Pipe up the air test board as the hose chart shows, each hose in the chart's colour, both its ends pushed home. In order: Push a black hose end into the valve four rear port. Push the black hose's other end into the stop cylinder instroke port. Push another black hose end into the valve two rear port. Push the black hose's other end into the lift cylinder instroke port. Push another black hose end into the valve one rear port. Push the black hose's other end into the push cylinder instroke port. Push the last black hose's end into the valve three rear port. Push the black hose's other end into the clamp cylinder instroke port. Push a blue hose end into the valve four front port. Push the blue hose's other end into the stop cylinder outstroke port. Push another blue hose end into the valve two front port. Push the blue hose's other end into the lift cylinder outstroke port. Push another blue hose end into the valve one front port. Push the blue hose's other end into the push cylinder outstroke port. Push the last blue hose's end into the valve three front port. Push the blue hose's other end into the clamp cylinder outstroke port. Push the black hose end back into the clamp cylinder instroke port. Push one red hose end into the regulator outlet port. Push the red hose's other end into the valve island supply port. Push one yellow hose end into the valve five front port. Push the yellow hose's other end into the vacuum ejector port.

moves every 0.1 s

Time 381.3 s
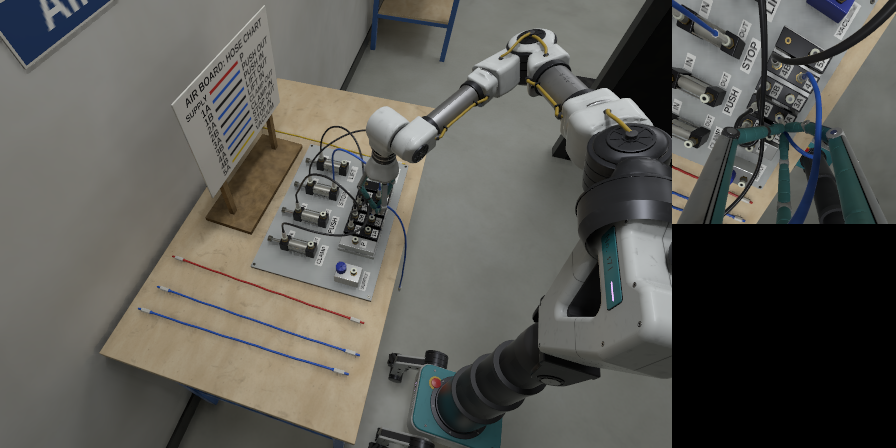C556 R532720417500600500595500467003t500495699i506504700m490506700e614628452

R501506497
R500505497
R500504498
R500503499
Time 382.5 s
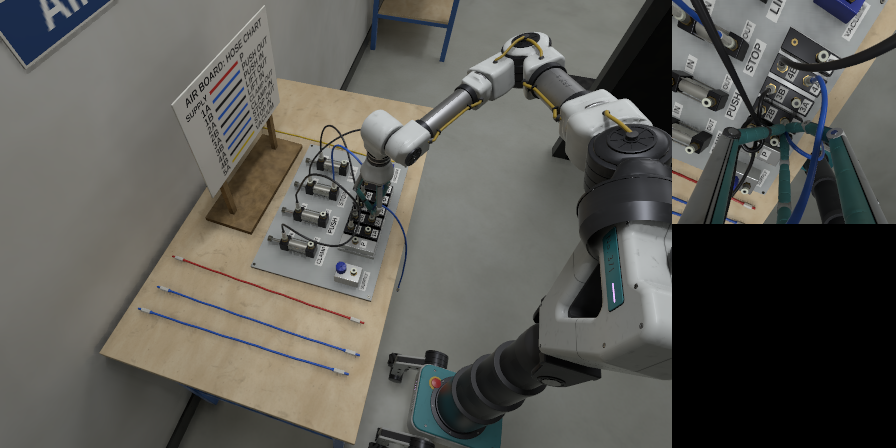C556 R529723418500600500595500467002t500496699i506505700m491506700e611629452

hold
R500506500
R499509500t500510496i485490494m516490494
R499512500t500513495i482488492m519488492
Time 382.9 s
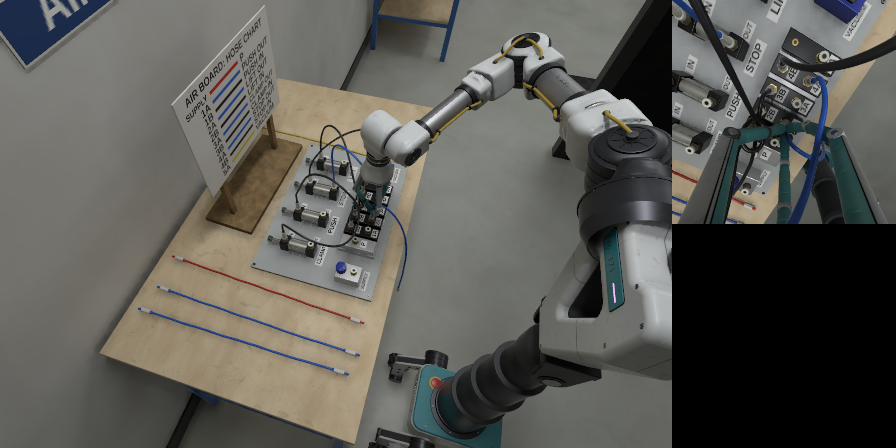C556 R529723418499600500595501467002t500497699i506505700m491507700e611629452

R500515500i482488491
R501517500t500513495
R501516500
R501515500t500512495i482488492
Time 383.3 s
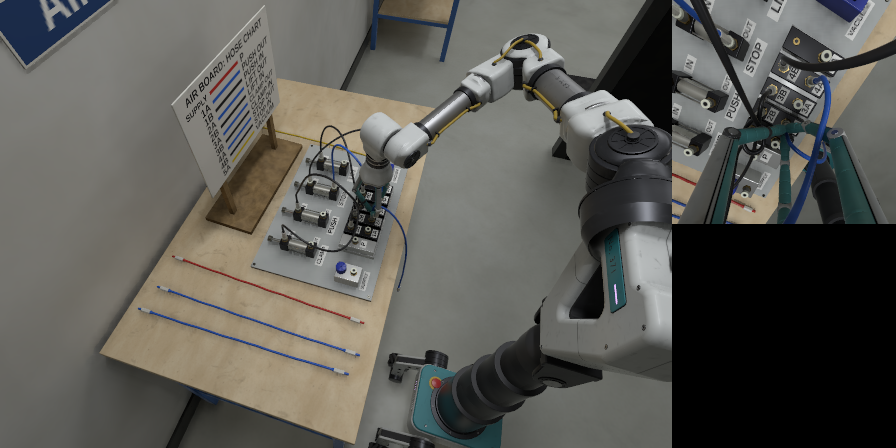C556 R528725418499600500595501467002t500498698i506505699m491507699e610630452

R501515500
hold
hold
R501510500t500509496i484490493m517488493
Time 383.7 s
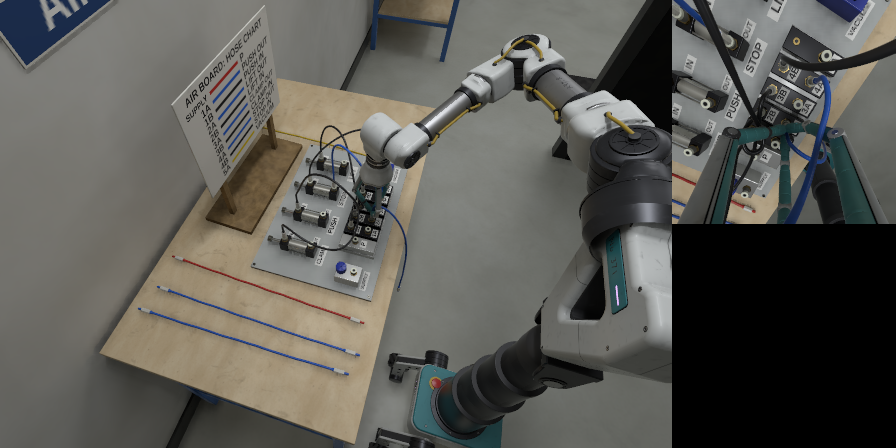C556 R528725418499600500595501467002t500498698i506505699m491507699e610630452

R501505500t500500499i494495497m508493497
R501502500t500489501i505502500m498499500
R500500500t500486502i509505501m494502501
R500498500t500486502i510506502
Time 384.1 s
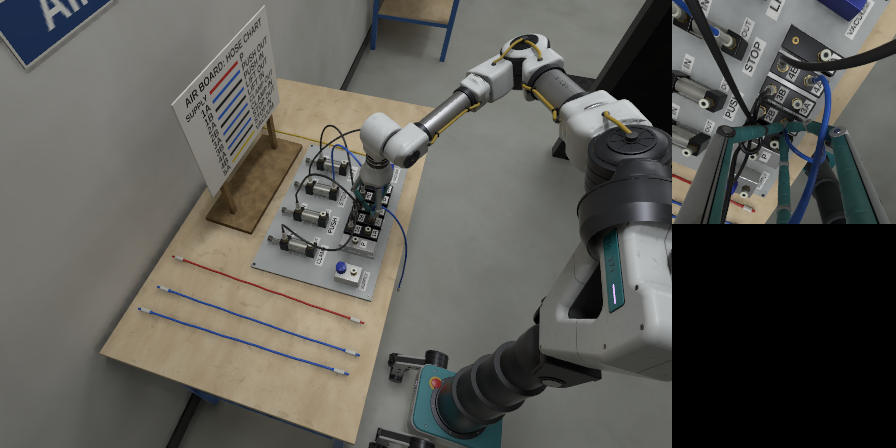C556 R529725418500600500595500467012t500489699i510506699m488507699e611630452

R500495499t500490501i508504501m495503501
R497490494t500493501i505502501m498501501
R492485489t500495501i503501500m500501500
R485477484t500498500i499499499m502499499
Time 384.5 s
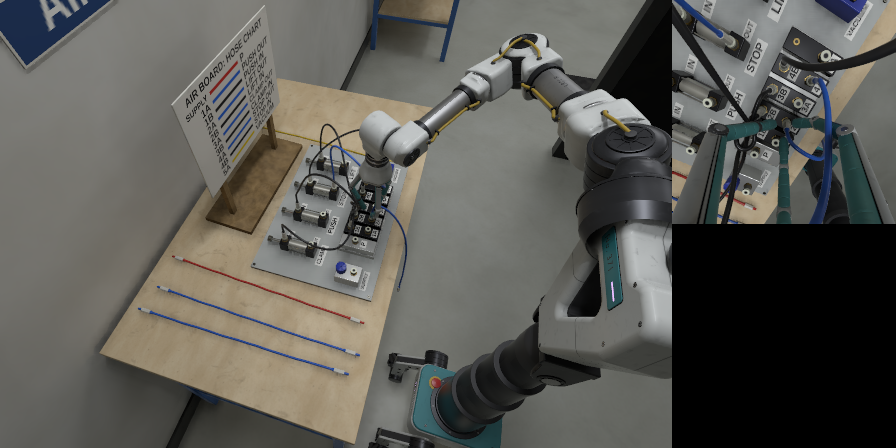C556 R528723417500600500594500467027t500480700i518511700m484509700e610630452

R479469481t500507498i490494497m509495497
R474457483t500502500i498499500m500499500
R473447488t500502500i497498499m502498500e476486498
R473437496t500497501i502501501m496502501e479479499
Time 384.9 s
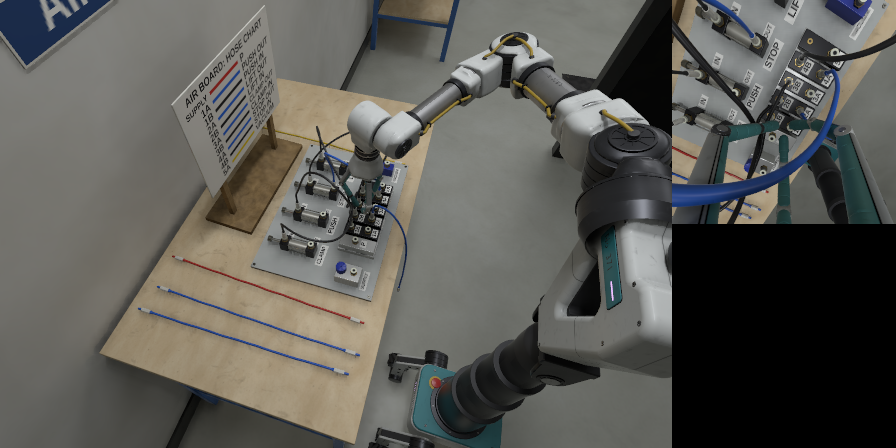C556 R520711412500600500594500467018t500485699i514508699m487507699e602628451

R476430501t500494501i503502501m495503501
R484427506500501500500t500489501i507504501m492505501
R494428507500503500500t500493500
R511438507500508499500t500498500
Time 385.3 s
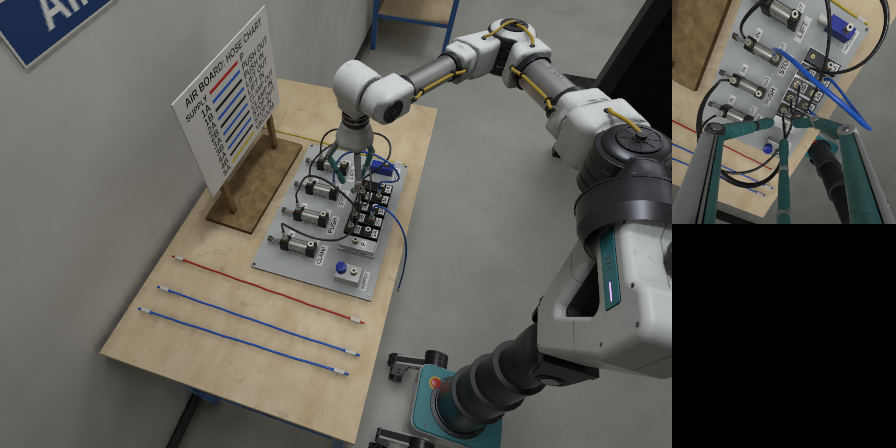C556 R513687414499600500594501466034t500475700i520511700m480511700e598620451

R528452506500515499500
R546474505500526499500
R558493505500536499500
R566508504499543498500
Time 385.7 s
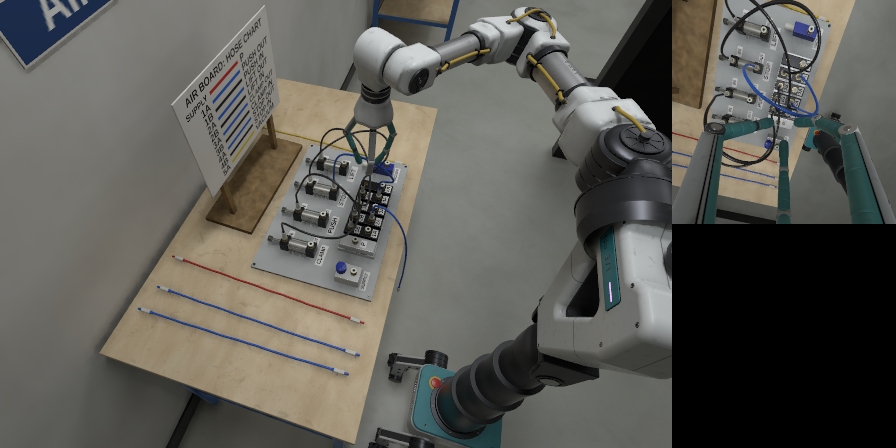C556 R526676416500600500582500443035t500476700i521512700m480512700e609616453

R569517503498547497500t500502500i498499500m502499500
R567526504497548494500t500505499i494497498m506497498
R564534505496549491500t500502500i498499500m501499500
R559545506495549490500
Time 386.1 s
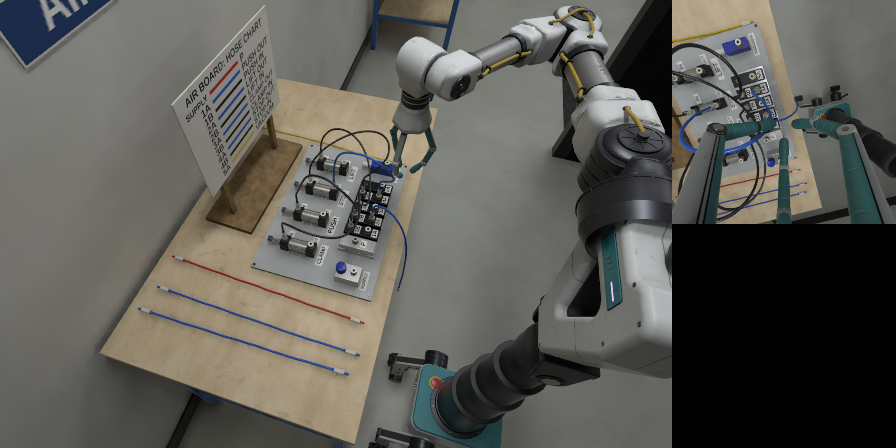C556 R549684418504600496539495408027t500480699i517510699m483510699e631615452

R554554508495550490500m498501501
R552561509497550491500
R550565510499550492500
R548567509501549494500
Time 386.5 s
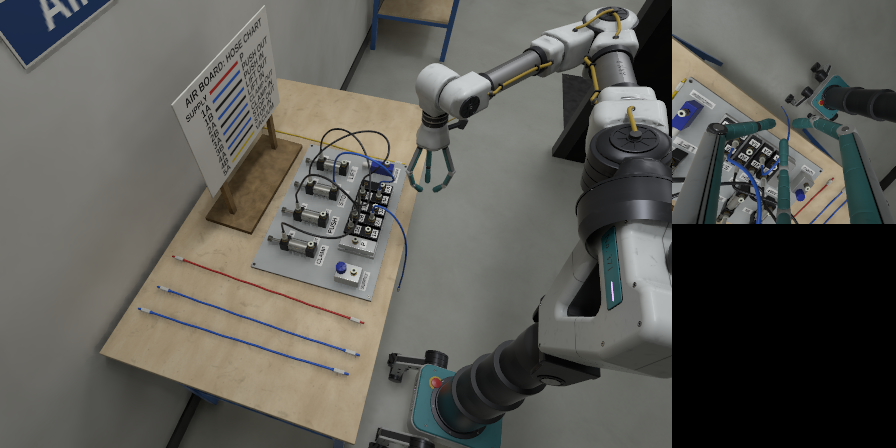C556 R565701420510599488487489401030t500479700i518511700m481510700e648614449

R545567507503547497500t500501500i499499500m501500500e535493488
R537568504505544500500t500505499i494496498m507497498
R528568500507540503500t500502500i499499500m502499500
R518570497509537506500
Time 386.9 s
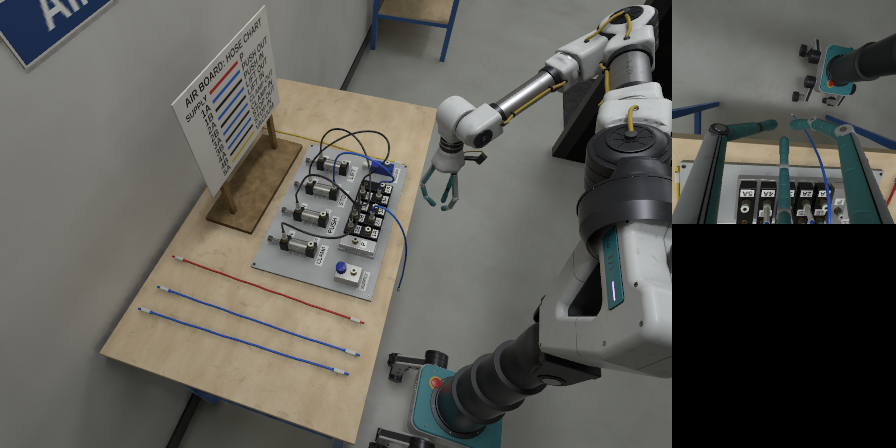C556 R580728423505599487433494426021t500482699i515508699m486509699e656612446

R511570494510534509500
R506571492509532511500t500499500
R504570490507530511500
R503570490505529510500
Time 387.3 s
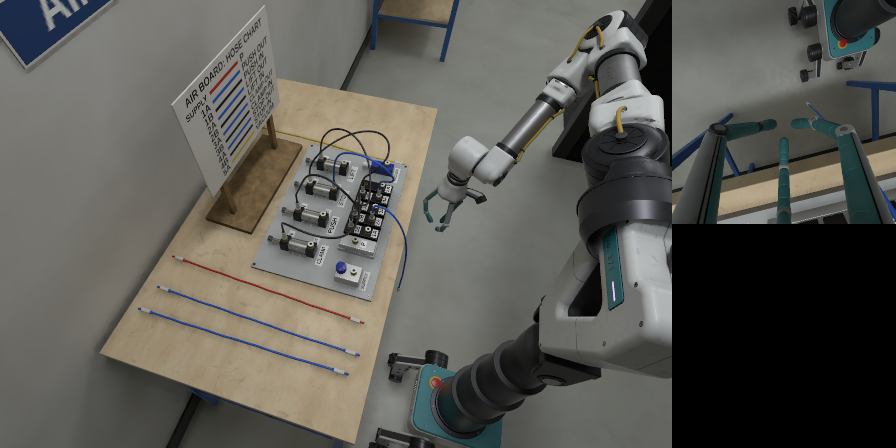C556 R582752423492600498410492457025t500481699i517509700m484509700e650618448

R502568490503528509500
R501562491501525508500
R501552492500522507500
R501536494499516505500
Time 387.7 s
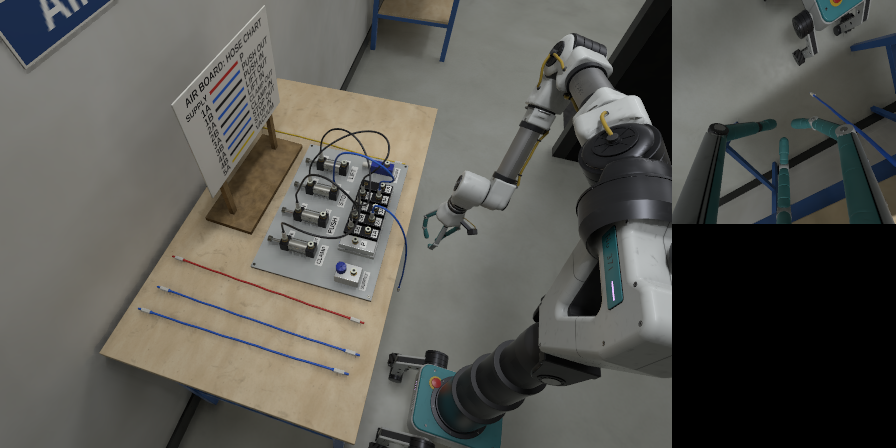C556 R582774420484599505402485486025t500481699i517509700m484509700e637631450

R501521496499510503500
R500509498
R500503498500502501500
hold
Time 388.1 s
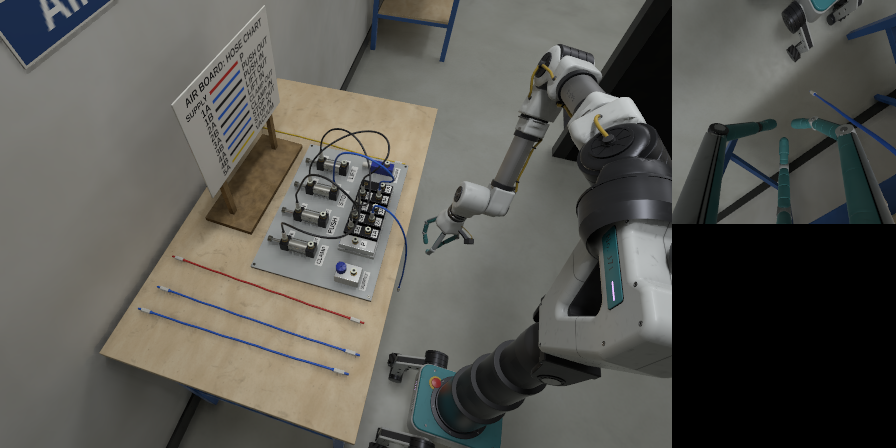C556 R582780420482598505402482494025t500481699i517509700m484509700e635635450

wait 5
R500499500
hold
hold
R500499500
hold
hold
hold
R495505493500501500500
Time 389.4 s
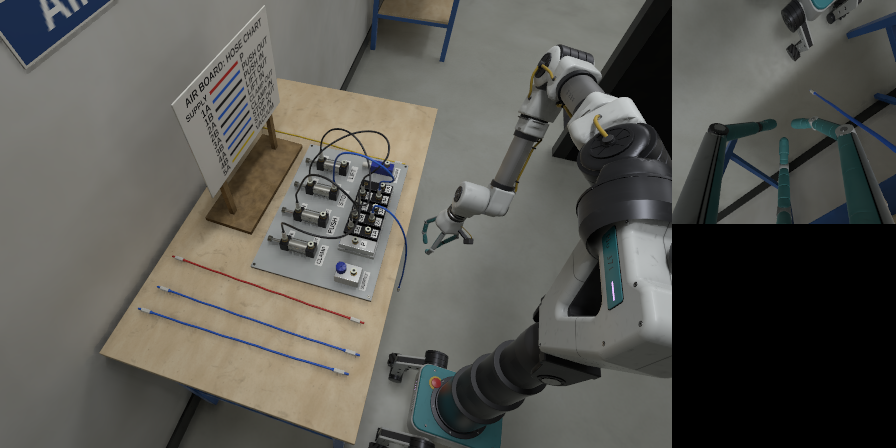C556 R582780420482598505402482495025t500481699i517509700m484509700e635635450

R490514487
R483525478500502500500
R478533473500503500500
R474539468499504500500
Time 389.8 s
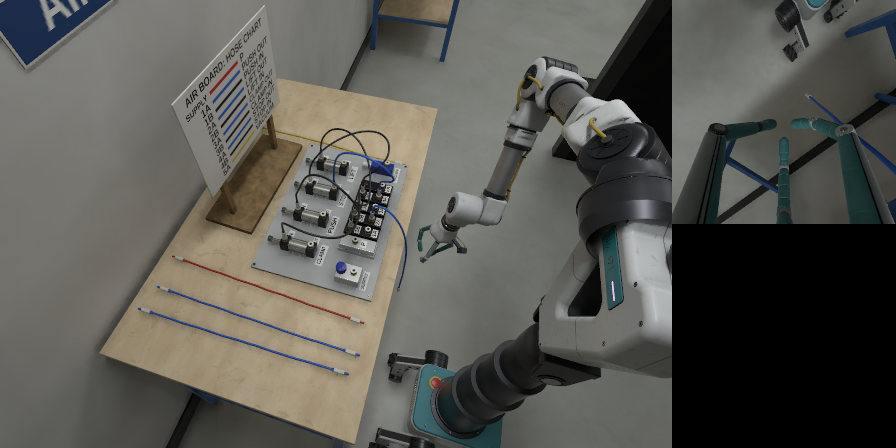C556 R577788414482598505402482497025t500481699i517509700m484509700e628643448

R472543467499504500500e462546484
R473544468499504500500e463545481
R475543471500504501500e468542479
R482537478
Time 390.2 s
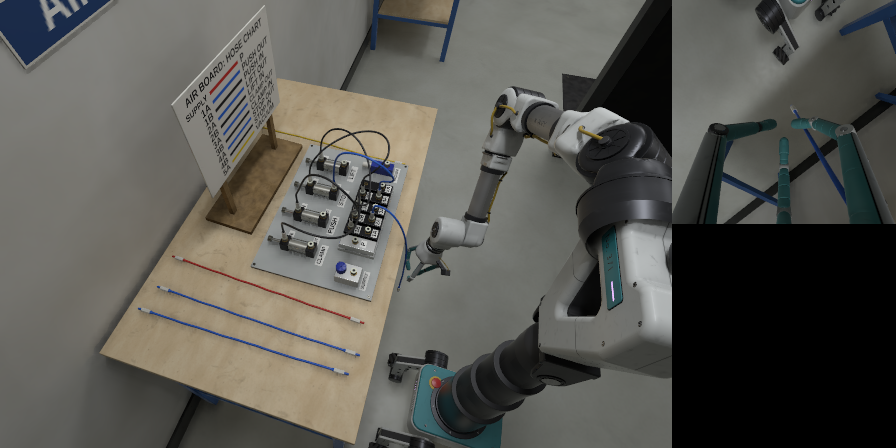C556 R568803404482598505402482502025t500481699i517509700m484509700e615659442

R488531485
R493521493500501500500
R497513496
hold
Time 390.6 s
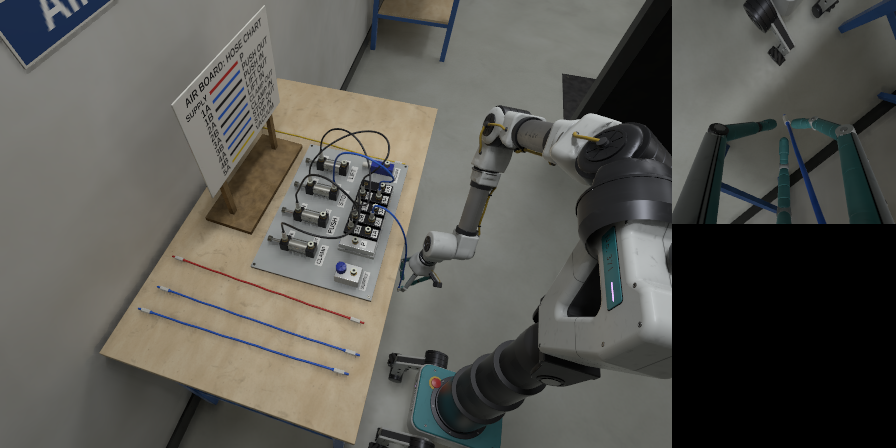C556 R564812401482598506402482503025t500481699i517509700m484509700e611667437

hold
hold
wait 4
R498503500
R496508501
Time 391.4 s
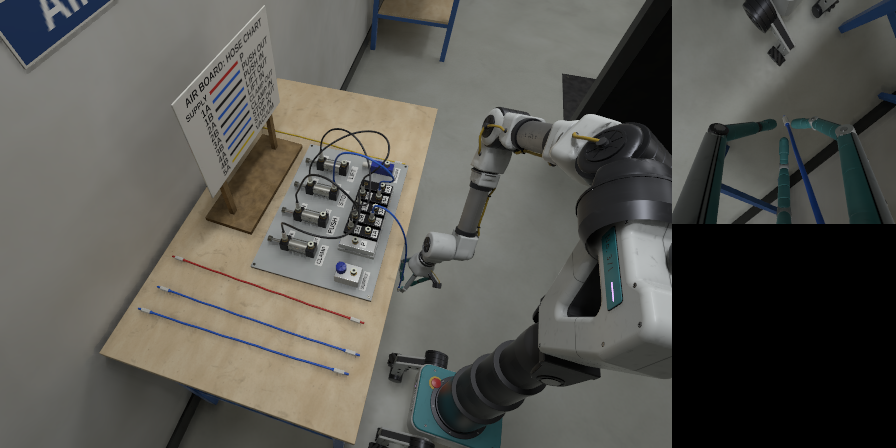C556 R564813400482598505402482503025t500481699i517509700m484509700e610667437

R492513501
R491517501
R490517502
R491515502t500503500i497499500m503498500
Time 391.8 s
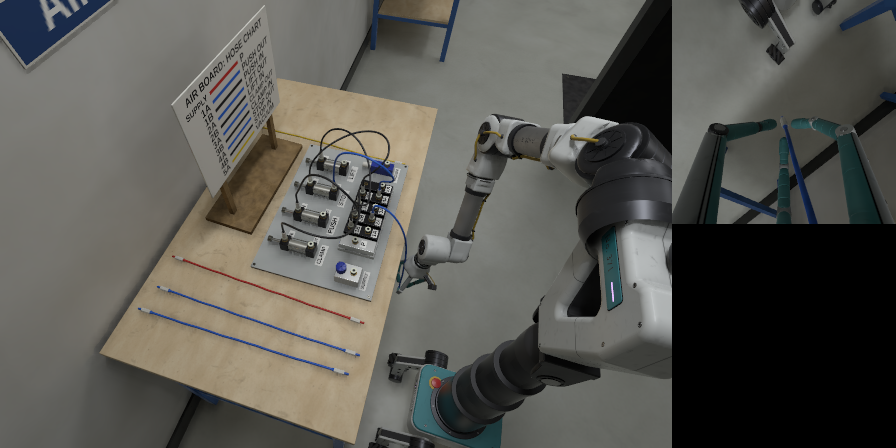C556 R562818401482598505402482503025t500481699i517509700m484509700e608671434

R493510501t500502499i497499499m503498499
R496506500t500504499i494497498m506497498
Rt500499500i500499500m501500500
Rt500503499i497498499m504498499
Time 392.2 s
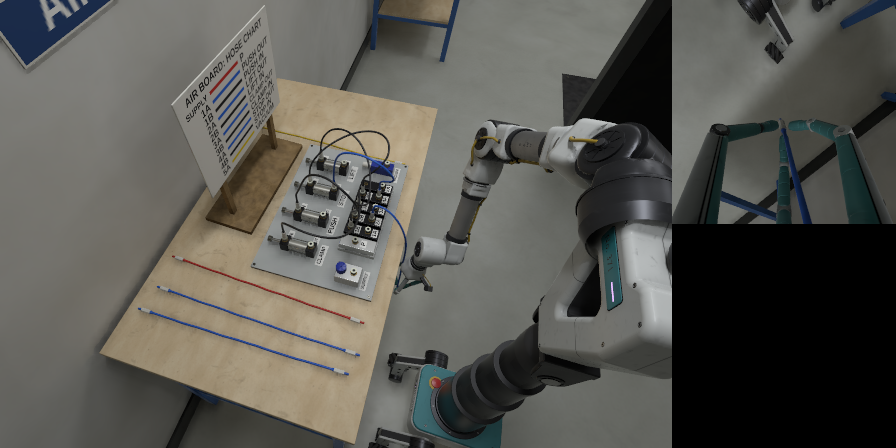C556 R560821402482598505402482503016t500484699i512507698m489507698e607673432

Rt500500501i501500501m499501501
Rt500501500i498499500m502499500
Rt500502499i497498499m503498499
Rt500503501i497499501m503498501
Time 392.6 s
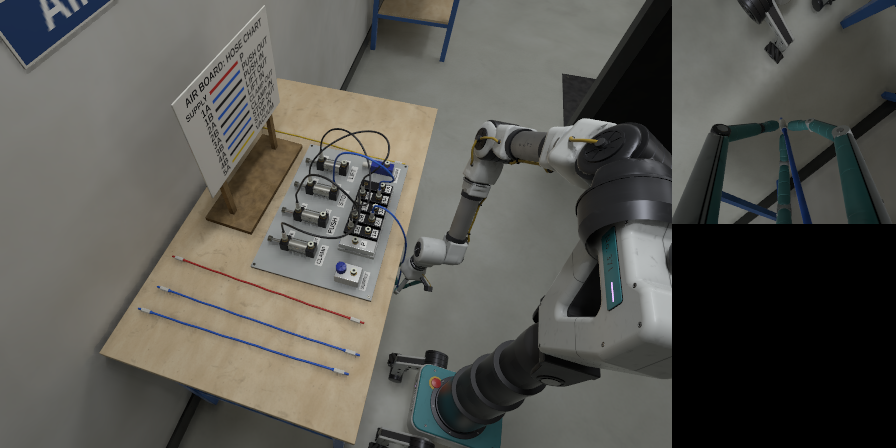C556 R560821402482598505402482503013t500485698i511506698m490506698e607673432

Rt500502501i498499501
Rt500503501i498499501m502498501
Rt500505500i496498500m505497500
Rt500505500i496498500
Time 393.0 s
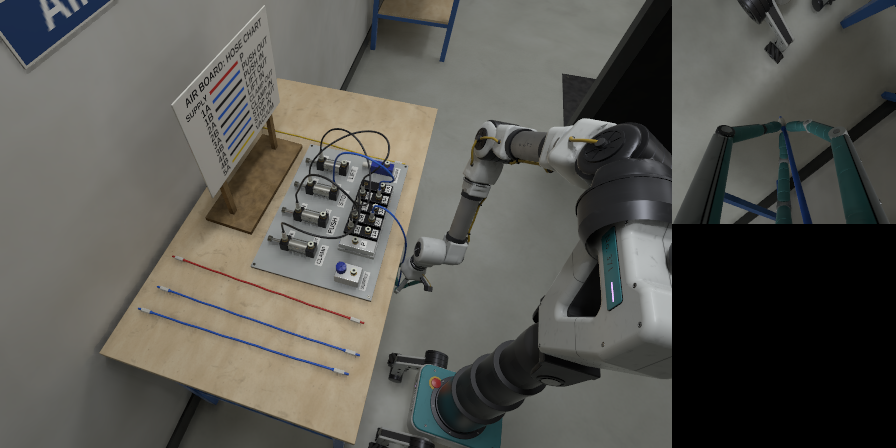C556 R560821402482598505402482503007t500489700i509505700m492504700e607673432

Rt500503499i497498499m504498498
Rt500505498i492496497m508495496
Rm508495497
hold
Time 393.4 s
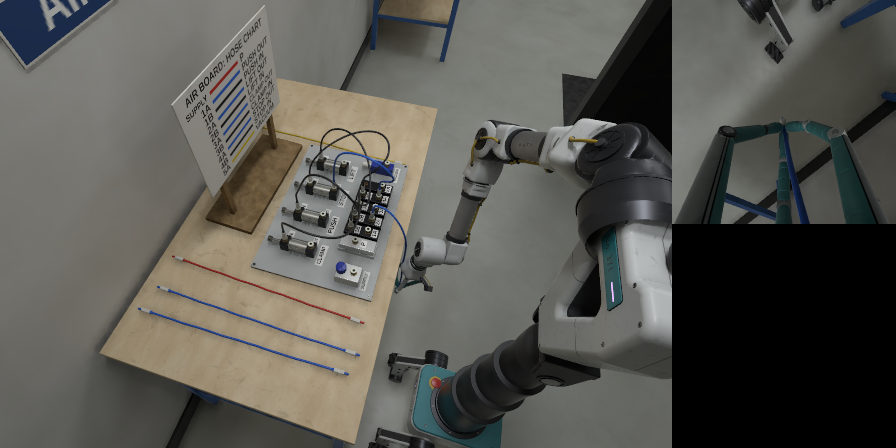C556 R560821402482598505402482503004t500491699i508504700m493504700e607673432

hold
R506487498500499500500t500507498i490495496m510494496
R512472498500497500500i489494496m511494496e507480516
R519454497501496499500
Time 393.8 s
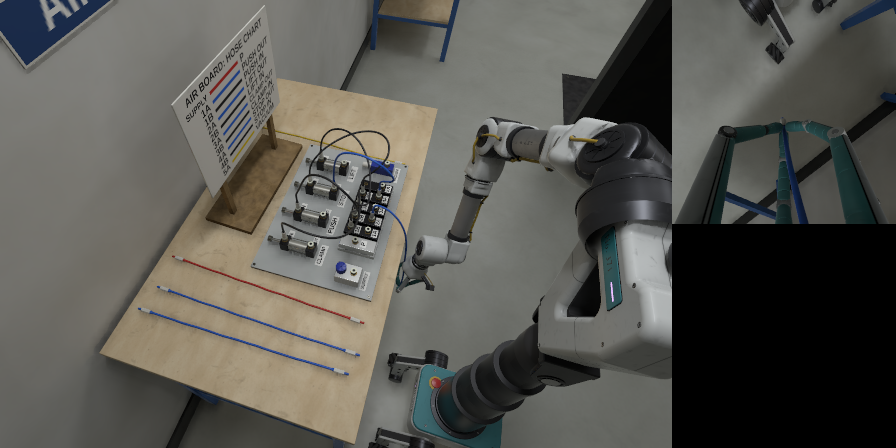C556 R561818402482598505402482502004t500492699i508504700m493503700e608671434

R524440496501495498500
R529430495500494497500
R530425497500493497500m511494495
R527421501500492496500e533441526
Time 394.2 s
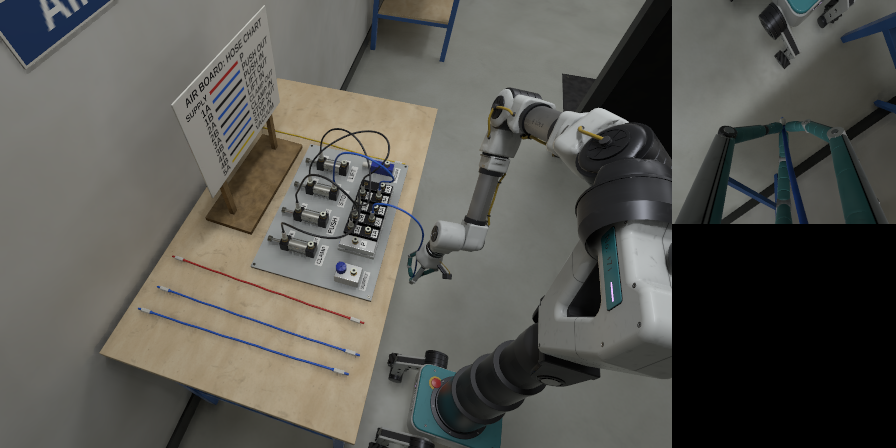C556 R570796401484599505401484496004t500491699i508504700m493503700e616655444

R521420506499492495500e540441521
R514418512497491492500
R509418518494491490500
R505418521491490487500
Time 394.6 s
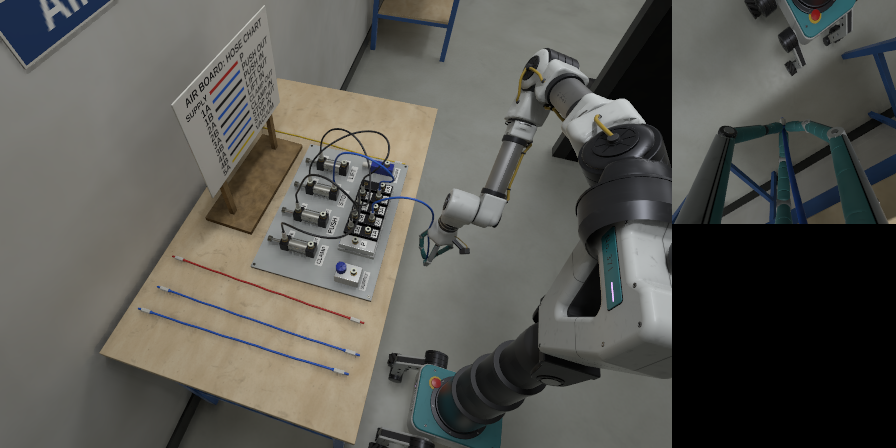C556 R576769405491600501401491486004t500491699i508504700m493503700e630635450

R502419522488490486500
R498419521488489486500
R494418521489488488500
R488418520492487492500
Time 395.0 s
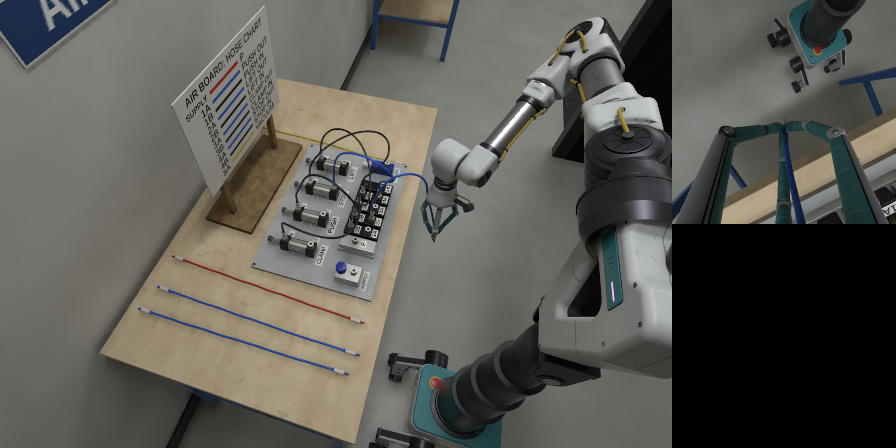C556 R577742412506599488403503474004t500491699i508504700m494503700e643620450

R482419521495486496500
R476420522498485500500
R472421523501484502500
R469422524504482505500
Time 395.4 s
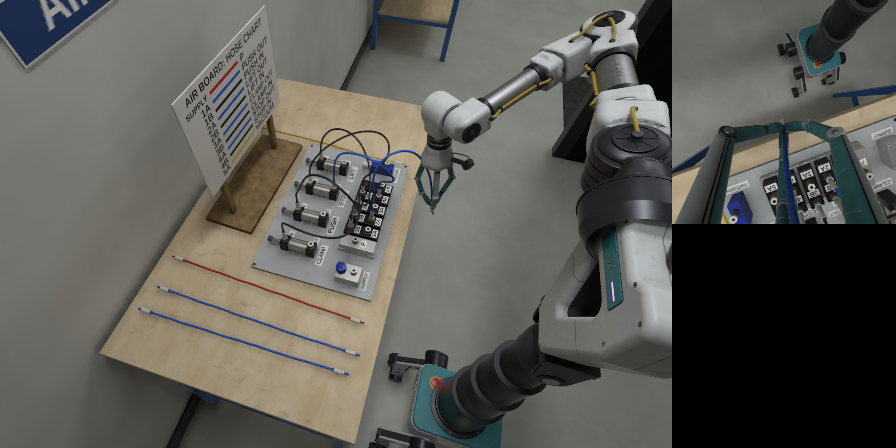C556 R570715420510599486409503458004t500491699i508504700m493503700e648616449

R466424524506479506500
R463428523507474508500
R460433523508469508500
R456442523506464507500
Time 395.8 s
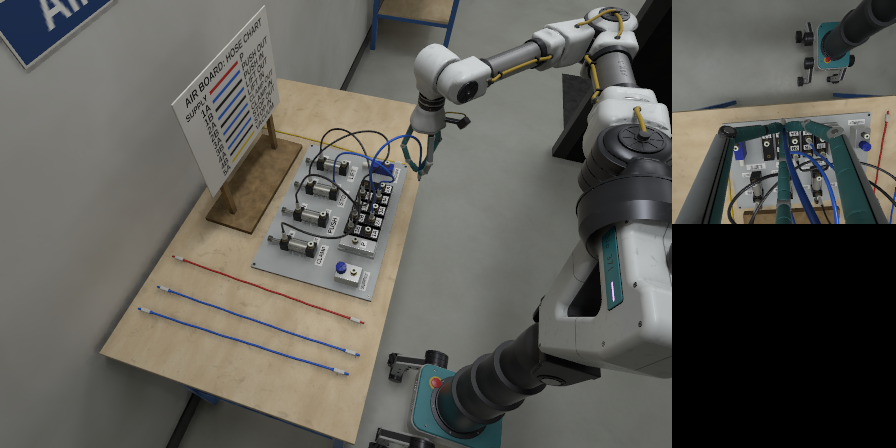C556 R557690429503600495425499434004t500491699i508504700m493503700e645614450

R453453522504461505500
R450467521502457503500t500505498i492496497m509496497e457497508
R448480521501455501500t500506498i491496496m510495496
R448491525501456500500t500507498i490495496
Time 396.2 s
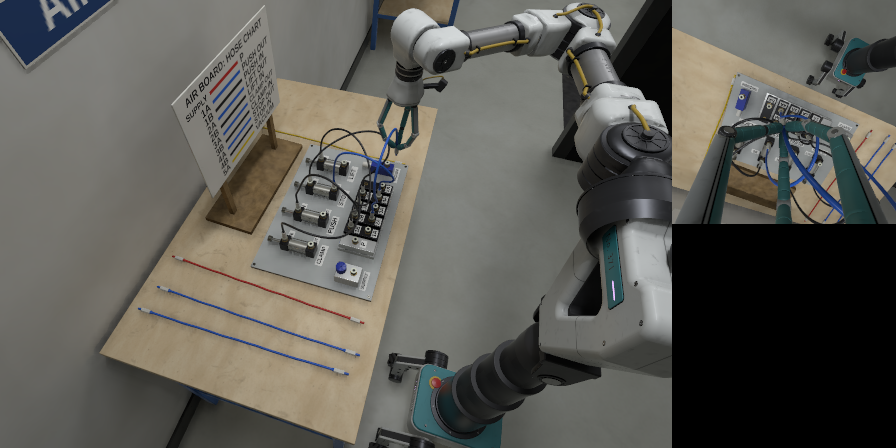C556 R540677437500600499465499406004t500492699i508504700m493504700e630614453

R449500531501460501500i489494496m511494496
R451508542501469501500
R454516551501477501500m511494495
R458524556501484501500
